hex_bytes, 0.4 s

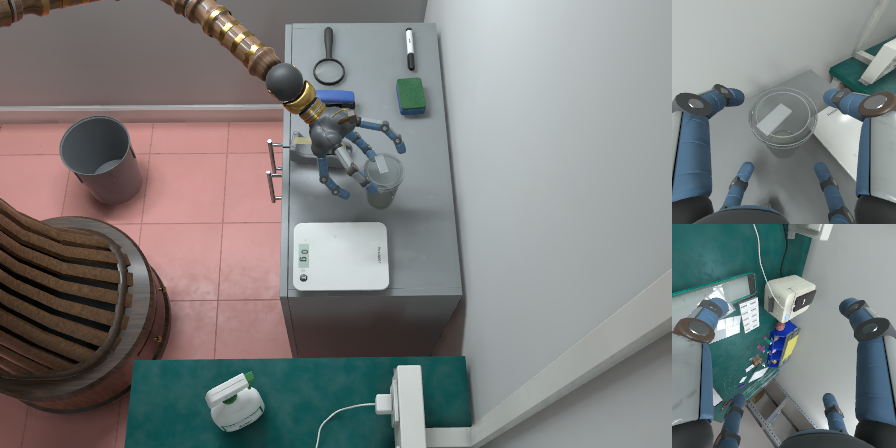R -178 1199 -48, 71 57 -42, 34 -79 -50, 195, tips 0 -110 179, 109 0 179, 0 109 179, -109 0 179. L 91 1359 767, 69 56 -46, -6 -59 -81, 150, tips 0 85 179, 85 0 178, 0 -85 179, -85 0 179. Camera 1470, 1 91 42, 100 -1 0

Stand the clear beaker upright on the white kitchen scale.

8037FF8088008008000008008008008008008008008008008008008007B57B29EB8008008004268007F28007BC8007FF8008427FF8458007FF
